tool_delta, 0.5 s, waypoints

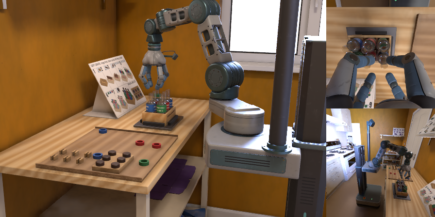R -37 340 1782, 0 100 1, -88 0 -48, 44, tips 0 -32 158, 32 0 158, 0 31 158, -31 0 157. Base. Camera 1331, 0 25 97, 100 -1 0

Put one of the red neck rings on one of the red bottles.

R653618539500501500499t500499499i500500500m500500500r500500500 B500500500
